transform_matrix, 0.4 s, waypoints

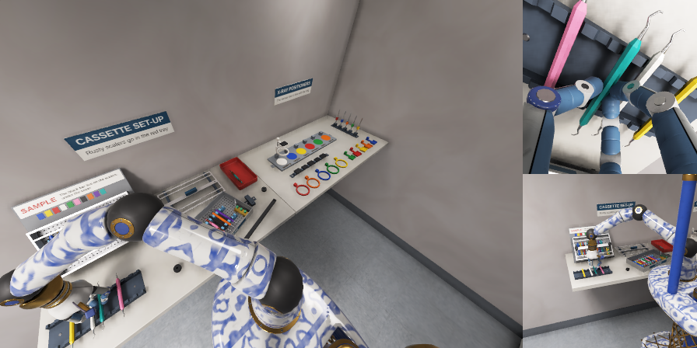R 416 447 37, 0 0 -100, 2 100 0, 6, tips 0 -16 147, 6 5 147, -7 5 147. Base. Camera 3 100 733, 55 -45 -71, -64 -77 0
matrix: -1.000 0.023 0.002 0.416 0.023 1.000 0.003 0.447 -0.002 0.004 -1.000 0.037; gripper: 0.006; thumb: 0.000 -0.016 0.147; index: 0.006 0.005 0.147; middle: -0.007 0.005 0.147
base: 0.000 0.000 0.000

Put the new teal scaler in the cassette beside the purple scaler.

matrix: -1.000 0.014 0.002 0.417 0.014 1.000 0.005 0.436 -0.002 0.005 -1.000 0.081; gripper: 0.000; thumb: 0.000 -0.009 0.144; index: -0.001 0.000 0.142; middle: -0.001 0.001 0.143
